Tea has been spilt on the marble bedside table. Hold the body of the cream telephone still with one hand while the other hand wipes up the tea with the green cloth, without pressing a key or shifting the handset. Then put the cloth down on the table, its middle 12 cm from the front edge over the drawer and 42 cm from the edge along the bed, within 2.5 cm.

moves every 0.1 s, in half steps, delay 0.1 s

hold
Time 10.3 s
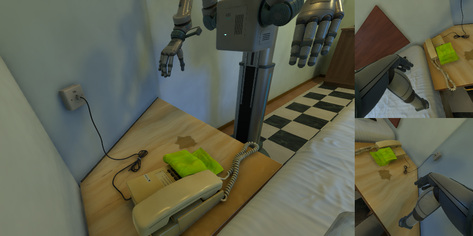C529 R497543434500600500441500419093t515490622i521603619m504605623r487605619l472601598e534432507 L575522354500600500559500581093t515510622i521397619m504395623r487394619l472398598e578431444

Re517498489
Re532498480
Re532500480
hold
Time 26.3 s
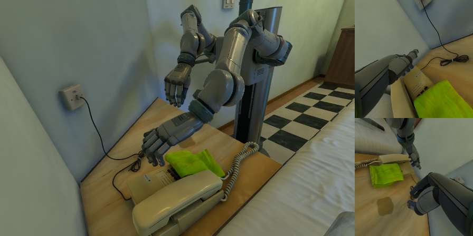C529 R499559384486599492454486412025t515528622i521569623m504568624r487568621l472567608e521491493 L489571329477597493591524534000t565404580i523412610m505408616r486413611l467423596e561506409

R513518473499472517500t500487499m500512499r500510499l501510498 L538468474
R513518473500472519500r500507499l501507498 L532480480
R513518473500472519500l501504499 L519490488
R513518473500472519500l500504499
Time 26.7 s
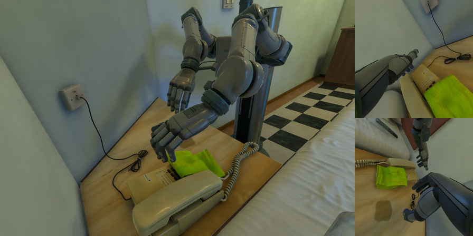C529 R501562378475596488475481405060t515510622i521585623m504585623r487584620l472584606e522494490 L496565324477597493591524534000t565404580i523412610m505408616r486413611l467423596e564503408

R513520473499472517500l500501500
R513518473499472517500l500501500e494524487
R515518474500472519500e493526485
R515518474500472519500
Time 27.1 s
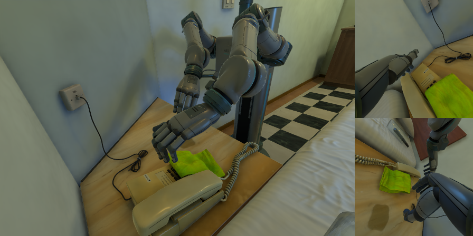C529 R504566372465592481498479402060t515510622i521585623m504585623r487586619l472586605e521498486 L497565324477597493591524534000t565404580i523412610m505408616r486413611l467423596e565503408

R513518473500472519500
R513520473499472517500
R513520473499472517500
R512518474500472519500
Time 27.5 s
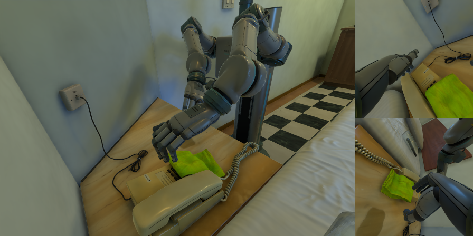C529 R507570366457586473521481404060t515510622i521585623m504585623r487586619l472587605e520504483 L497565324477597493591524534000t565404580i523412610m505408616r486413611l467423596e565503408

R512518474500472519500
R512518474499474517500
R513522473499472517500
R515526472501472516500
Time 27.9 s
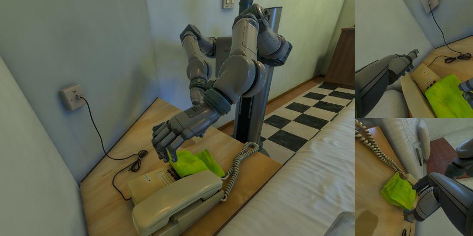C529 R509574360452580464543485411060t515510622i521585623m504585623r487586619l472586605e519512480 L497565324477597493591524534000t565404580i523412610m505408616r486413611l467423596e565503408

R514538465500478514500
R514548458500484512500
R513548464
R508536476
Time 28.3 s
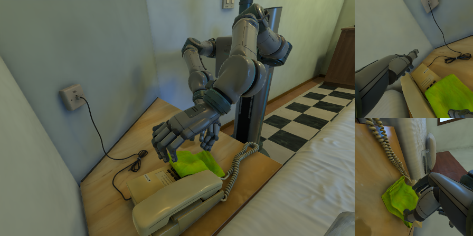C529 R512582352451576457556490418060t515510622i521585623m504585623r487586619l472586605e519526475 L497565324477597493591524534000t565404580i523412610m505408616r486413611l467423596e565503408

R504518488
hold
hold
hold
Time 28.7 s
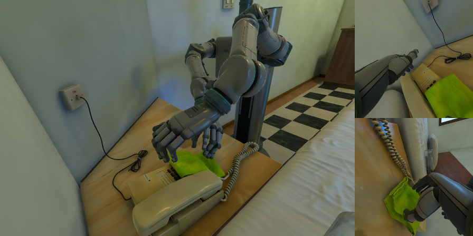C529 R513586349450575457557490418060t515510622i521585623m504585623r487586619l472586605e523532472 L497565324477597493591524534000t565404580i523412610m505408616r486413611l467423596e565503408

hold
R500514500
R500528500497498499500
R502534499
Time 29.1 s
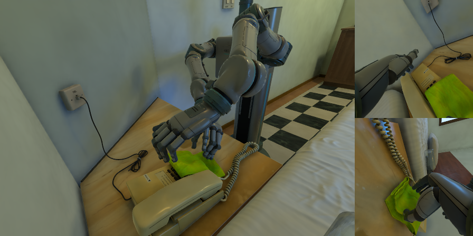C529 R513588349450575457557490418060t515510622i521585623m504585623r487586619l472586605e523533472 L497565324477597493591524534000t565404580i523412610m505408616r486413611l467423596e565503408

R502532499497500499500
R502526499
R500520500e500520500 Le499500498
R500512500
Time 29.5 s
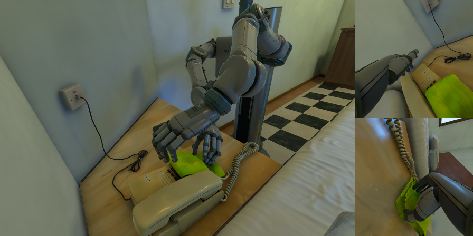C529 R513594349451575455557489419060t515510622i521585623m504585623r487586619l472586605e524536472 L497565324477597494591524534000t565404580i523412610m505408616r486413611l467423596e565503408

hold
L500500500
hold
Rt501500501
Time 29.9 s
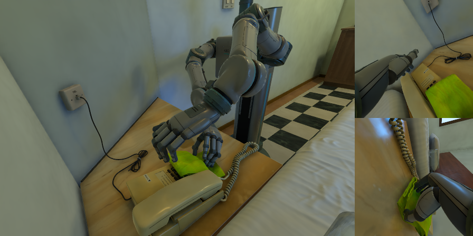C529 R513595349451575455557489419060t514510622i521585623m504585623r487586619l472586605e524538472 L497565324477597493591524534000t565404580i523412610m505408616r486413611l467423596e565503408

R500502500
R500506500
hold
R500506500
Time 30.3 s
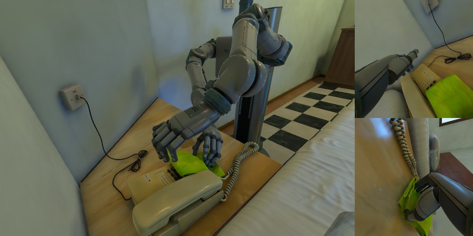C529 R513596349451575455557489419060t514510622i521585623m504585623r487586619l472586605e524539472 L497565324477597493591524534000t565404580i523412610m505408616r486413611l467423596e565503408

Rt503499500
Ri501500500
hold
Rt504499500
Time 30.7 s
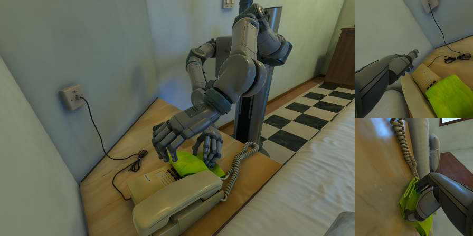C529 R513596349451575455557489419060t513511622i521585623m504585623r487586619l472586605e524539472 L497565324477597493591524534000t565404580i523412610m505408616r486413611l467423596e565503408

Rt503504500i500495500m500495500r500495500l500496501
R500506500t502504500i500494500
Rm500495500r500495500l500496501
R500506500t502503500i500494500m500495500r500495500
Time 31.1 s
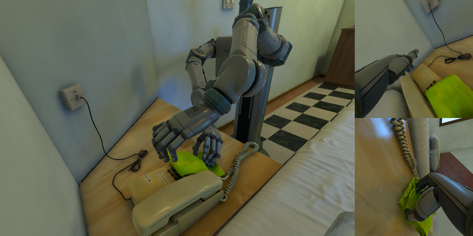C529 R513596349451574455557489419054t513512622i521582623m504581623r487582619l472583606e524539472 L497565324477597493591524534000t565404580i523412610m505408616r486413611l467423596e565503408

Ri500494500m500495500r500495500
Rt502503500m500495500r500495500l500498500
Rt502504500i501495500m500495500r500495500l500503499
Ri501495500m500495500r500495500
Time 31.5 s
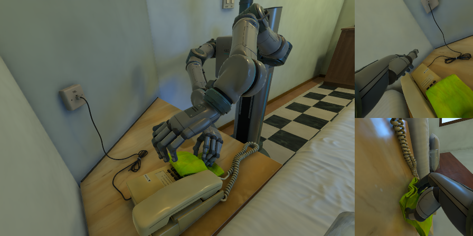C529 R513596349451574455557489419047t513515622i520578623m504575623r487576619l472581606e524539472 L497565324477597493591524534000t565404580i523412610m505408616r486413611l467423596e565503408

R498506501502500499500t502504500m500495500r500495500
Rt502504500i500495500m500495500r500495500l500506499
Rt502504500i500495500m500495500r500495500l500506499
Rt502504500i500495500m500495500r500495500
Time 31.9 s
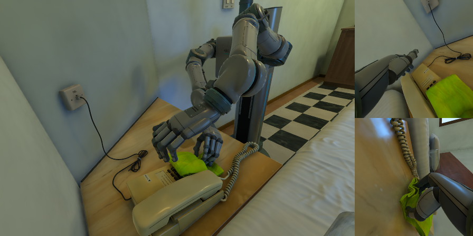C529 R513596349451575455557489419040t513518621i521576623m504569623r488570619l472587605e524539472 L497565324477597493591524534000t565404580i523412610m505408616r486413611l467423596e565503408

Rt502504500i501494500m500495500r500495500
Rt502504501i501494500m500495500r500495500
Rt501504501i501493500m500495500r500495500
Rt501504500i500492500m500495500r500495500
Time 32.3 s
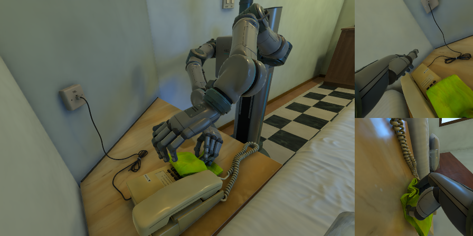C529 R513596349451575455557488419032t514521622i521573623m504563623r488564619l472590604e524539472 L497565324477597493591524534000t565404580i523412610m505408616r486413611l467423596e565503408

Rt501505500i500491500m500495500r500495500
Rt502506500i500490499m500495500r500495500
Ri501489499m500495500r500495500
Rt501506500m500495500r500495500
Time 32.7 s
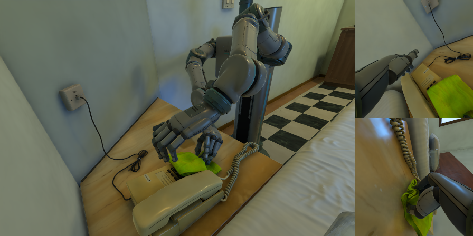C529 R513596349451575455557488419022t514525622i520566623m504558623r488558619l472590604e524539472 L497565324477597493591524534000t565404580i523412610m505408616r486413611l467423596e565503408

Rt501506500i501498500m500494500r500495500
Rt501507499m500494499r500495500
Rt501508499m500493499r500495500
R500508500t501506498i500498499m500497498r500499500
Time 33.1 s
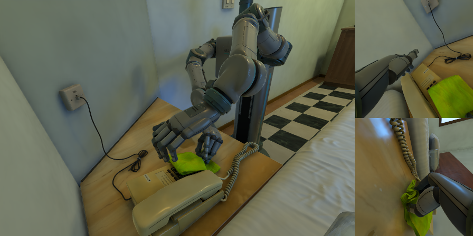C529 R513596349451575455557488419016t514527623i521563623m504554624r488552620l472590604e524539472 L497565324477597493591524534000t565404580i523412610m505408616r486413611l467423596e565503408

Rt503523492i500488497m501493496l500499500
Rt505537481i499479493m501488493r500501500l500498501
Rt507543475i499475491m501485492l500499500
Rt506539477l500501500
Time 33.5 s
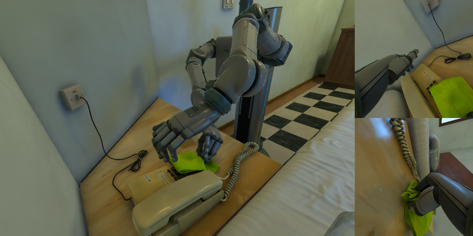C529 R513596349451575455557488419008t515534621i520559622m503554624r488551620l472589604e524539472 L497565324477597493591524534000t565404580i523412610m505408616r486413611l467423596e565503408

Rl500499500
Rt505538477m499483492r500499500l500498501
Rm498482491l500499500
Rl500501500
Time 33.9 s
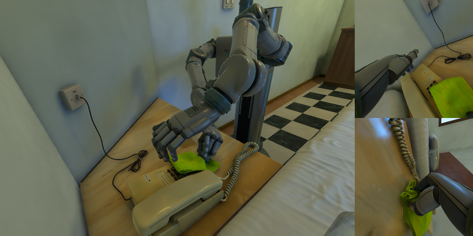C529 R513595349451575455557488419007t516535621i524558622m506556625r488551620l472588605e524539472 L497565324477597493591524534000t565404580i523412610m505408616r486413611l467423596e565503408

Rt505539476i496479491r500499500l500499500
Rm502481491r500499500
Ri497478491
R497506499i498478491r500499500l500502499
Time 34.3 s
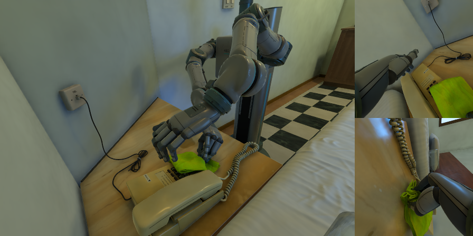C529 R514595349451575455557488419007t515535621i521558622m503555625r488550620l472587605e524539472 L497565324477597493591524534000t565404580i523412610m505408616r486413611l467423596e565503408

R497504499l500503499
Ri501477491r500499500l500504499
Rl500504499
Rt506541475i498476490m503480490r500498500
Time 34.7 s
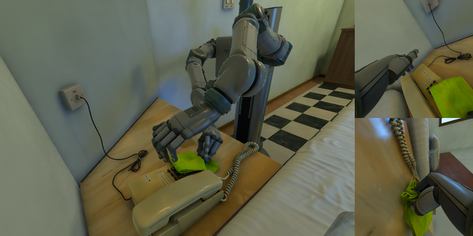C529 R513595349451575455557489419006t515535621i520558622m503554625r488549620l472590604e524539472 L497565324477597493591524534000t565404580i523412610m505408616r486413611l467423596e565503408

Rt507541475r500499500l500499500
hold
R500504500l500499500
Rt507542475i498476490l500502499
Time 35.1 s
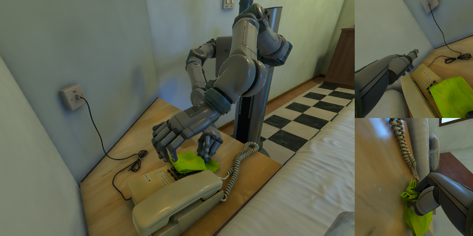C529 R513595349451575455557489419006t515535621i521558622m503554625r488548620l472590604e524539472 L497565324477597493591524534000t565404580i523412610m505408616r486413611l467423596e565503408

R500502500l500504499
R499496503t507542474l500504499
R498480508l500503499e480482510
R496462517l500499500
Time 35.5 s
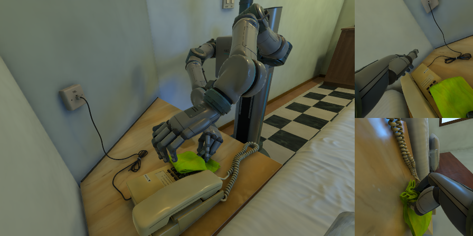C529 R513594349451575455557489419006t515535622i521558622m503554625r488548620l472594602e523538472 L497565324477597494591524534000t565404580i523412610m505408616r486413611l467423596e565503408

R494444528
R494434532l500499500
R494428535501504497500l500503499
R493428538501508494500l500504498e477430535
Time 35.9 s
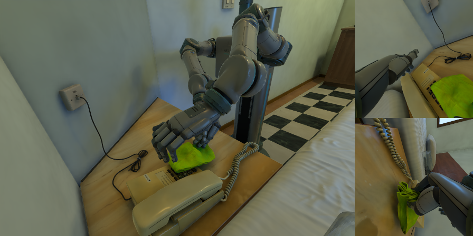C529 R512582355451575455557489419006t515535622i521557622m503554625r488548620l472593602e517526477 L497565324477597494591524534000t565404580i523412610m505408616r486413611l467423596e565503408

R488440538501516490500e484438534
R485454536499524484500l500501500e492446529
R486470530500528481500l500503499
R487484525500528481500
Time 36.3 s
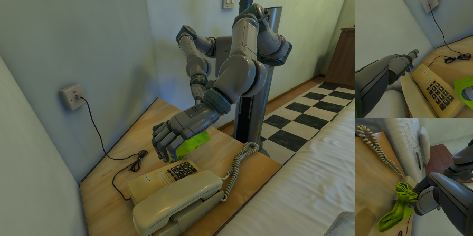C529 R510570363453579462544484412006t515535622i521557622m503554625r488548620l472597601e513512484 L497565324477597494591524534000t565404580i523412610m505408616r486413611l467423596e565503408

R486488523500528481500l501500500
R484490524500530481500t507543474l500498501
R486490523502530480500e500482512
R488490522502530480500i498476489l500498501e497486511
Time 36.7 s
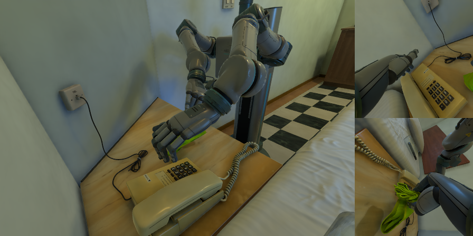C529 R507568369457586472522479405006t513534622i521556622m503554626r488548620l472597601e514506487 L497565324477597494591524534000t565404580i523412610m505408616r486413611l467423596e565503408

R486490523500530481500
R486488523500528481500t509543473 L498502501
R487490525500528481500l500499501 L490514506
R486490523500530481500 L478526514
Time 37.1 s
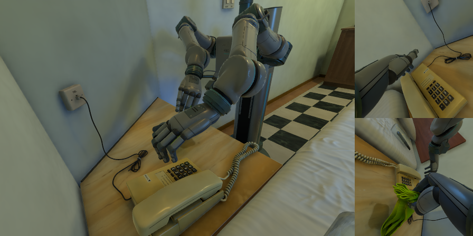C529 R505566374465592480498478402006t513534622i521556621m503555626r488548620l472596601e514502489 L496565324477597494591524534000t565404580i523412610m505408616r486413611l467423596e565503408

R486490523503530482500l500499501 L471536518
R486490523503528482500l500498501 L468540520
R486490523500528481500e496492512 L470538519
R484490524500528481500l500498501 L475530516
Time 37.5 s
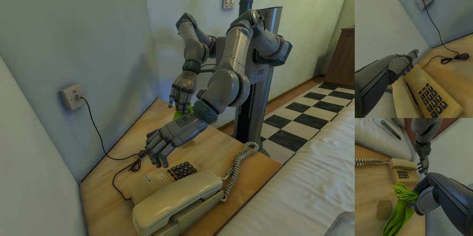C529 R502564379475596488474481405006t512534622i521556621m503555626r488548620l472594602e515498491 L490573328477597494591524534000t565404580i523412610m505408616r486413611l467423596e562506409

R486490523500528481500t510543473l500498501 L486516509
R488490522501528483500l500498501
R490492518501522487500l500498501
R491494513501514490500l500498501
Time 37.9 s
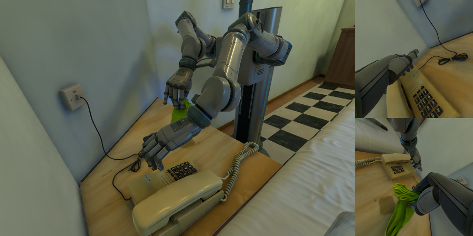C529 R499562384486599492453486413006t511534622i521556621m503555626r488548620l472592603e514496494 L487576330477597493591524534000t565404580i523412610m505408616r486413611l467423596e560508409

R495498508501508494500l500498501
Rl500498501
R502500499l500498501
Rl500498501
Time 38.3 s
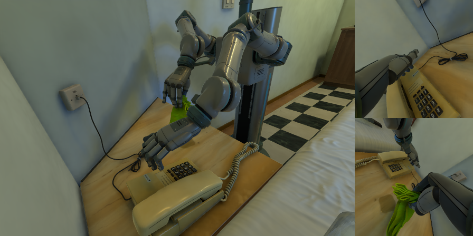C529 R499561386489599493448488415006t511534622i521556621m503555626r488548620l472589604e514495495 L487576330477597493591524534000t565404580i523412610m505408616r486413611l467423596e560508409

Rl500498501
Rl501498501
Rl501498501
Rl500498501
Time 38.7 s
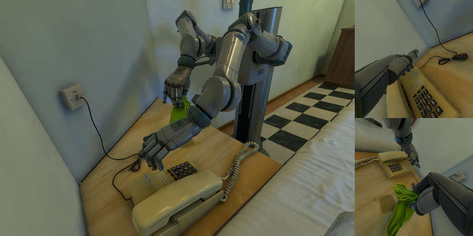C529 R499561386489599493448488415006t511534622i521556621m503555626r488548620l472586605e514496494 L488576330477597493591524534000t565404580i523412610m505408616r486413611l467423596e560508409

Rl500498501
Rl500498501
Rl500498501
Rl500498501
